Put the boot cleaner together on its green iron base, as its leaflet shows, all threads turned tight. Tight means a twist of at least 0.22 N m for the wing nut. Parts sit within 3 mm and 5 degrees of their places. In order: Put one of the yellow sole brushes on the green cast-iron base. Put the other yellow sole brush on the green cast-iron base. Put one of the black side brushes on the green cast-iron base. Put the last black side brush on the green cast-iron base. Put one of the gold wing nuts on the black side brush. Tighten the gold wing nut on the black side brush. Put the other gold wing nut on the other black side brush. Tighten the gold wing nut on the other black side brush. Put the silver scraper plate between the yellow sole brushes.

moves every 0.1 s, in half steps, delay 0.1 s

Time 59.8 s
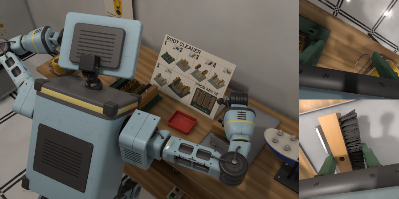C545 R584775466500600500563500577053e568728392 L399751544500600500409500541110e323711540

R421446553500530502500
R417460555500532502500
R415466558500532502500e520482570 Le500502500
R412472560500534502500
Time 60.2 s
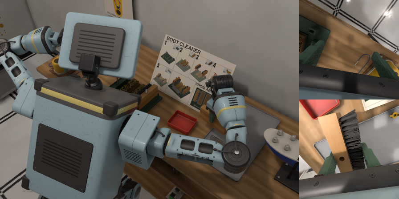C545 R567762478500600500578500562053e572726403 L399751544500600500409500541110e323711540

R412476560500534500500
R413482558500534502500
R411484558502534502500
R410486560502536502500e494474596
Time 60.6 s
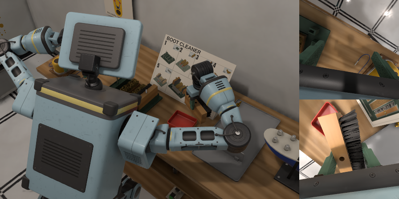C545 R548757491500600500592500540053e575722422 L399751544500600500409500541110e323711540

R410488562500536500500e490472598
R410490560500534502500e479472602
R410492560500534502500e473474599
R412492560502536500500e465476598
